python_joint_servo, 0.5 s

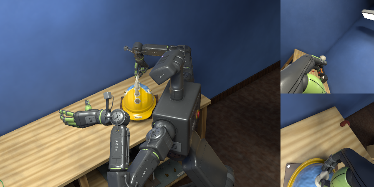R joints 83 78 -79 88 -101 95 -65, 440 -504 197, 16 44 -89, -21 -86 -46, 17, tips 15 29 125, 25 61 125, 6 63 125, -10 43 56, -22 42 51. L joints 67 83 -5 140 67 -84 134, 378 300 587, 82 -55 -16, -56 -83 -3, 96, tips 15 12 123, 21 -106 124, 4 -106 125, -13 -107 122, -28 -104 102. Torso joints 449. Base. Camera -301 1129 1422, 33 -72 -61, -93 -35 -8
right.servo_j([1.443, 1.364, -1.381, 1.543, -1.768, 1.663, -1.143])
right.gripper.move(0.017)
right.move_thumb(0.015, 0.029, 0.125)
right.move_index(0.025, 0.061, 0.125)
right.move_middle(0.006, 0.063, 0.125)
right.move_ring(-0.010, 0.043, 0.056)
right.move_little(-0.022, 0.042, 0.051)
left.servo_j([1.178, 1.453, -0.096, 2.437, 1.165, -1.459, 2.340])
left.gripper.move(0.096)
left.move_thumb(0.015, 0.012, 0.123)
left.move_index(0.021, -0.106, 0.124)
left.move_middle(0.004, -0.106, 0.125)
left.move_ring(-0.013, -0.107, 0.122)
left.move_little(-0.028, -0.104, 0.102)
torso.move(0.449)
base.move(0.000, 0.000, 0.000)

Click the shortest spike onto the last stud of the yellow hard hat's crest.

right.servo_j([1.422, 1.361, -1.389, 1.552, -1.759, 1.647, -1.127])
right.gripper.move(0.002)
right.move_thumb(0.016, 0.037, 0.123)
right.move_index(0.023, 0.056, 0.124)
right.move_middle(0.006, 0.059, 0.124)
left.servo_j([1.179, 1.452, -0.096, 2.437, 1.164, -1.460, 2.340])
